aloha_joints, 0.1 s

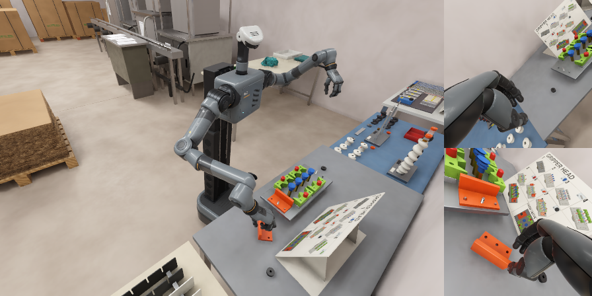R joints -4 58 4 99 77 -62 -32, 511 -457 95, 0 0 -100, 85 53 0, 28, tips 17 25 124, 26 69 125, 6 69 124, -13 41 66. L joints 1 71 36 127 91 -93 6, 449 379 410, 0 0 -100, -91 42 0, 22, tips 17 -27 124, 25 -66 125, 6 -66 124, -13 -40 67. Torso joints 733. Base. Camera 681 -970 898, -49 63 -61, 78 63 2
[0.012, 1.237, 0.623, 2.217, 1.582, -1.625, 0.110, 0.23, 0.017, -0.027, 0.124, 0.025, -0.066, 0.125, 0.006, -0.066, 0.124, -0.013, -0.040, 0.067, -0.069, 1.008, 0.063, 1.723, 1.340, -1.074, -0.561, 0.29, 0.017, 0.025, 0.124, 0.026, 0.069, 0.125, 0.006, 0.069, 0.124, -0.013, 0.041, 0.066, 0.733, 0.000, 0.000, 0.000]

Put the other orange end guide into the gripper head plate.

[0.012, 1.237, 0.622, 2.217, 1.582, -1.625, 0.110, 0.23, 0.017, -0.027, 0.124, 0.025, -0.066, 0.125, 0.006, -0.066, 0.124, -0.013, -0.040, 0.067, -0.061, 0.981, 0.033, 1.686, 1.321, -1.042, -0.592, 0.29, 0.017, 0.025, 0.124, 0.026, 0.069, 0.125, 0.006, 0.069, 0.124, -0.013, 0.041, 0.066, 0.733, 0.000, 0.000, 0.000]
